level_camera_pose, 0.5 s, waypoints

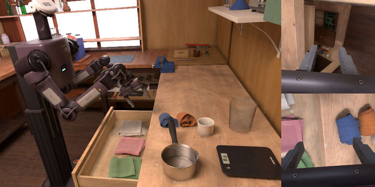R -38 507 1009, 47 88 -3, 87 -47 -12, 93. L -158 543 1386, 57 82 -8, -81 58 11, 40. Base. Camera 1514, -3 42 91, 100 7 0
R491627502547588497587453488093 L461636597557582492419558511040 B500500500

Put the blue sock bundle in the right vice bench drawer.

R491627502547588497588453488093 L461636596557582492419557511040 B564482500
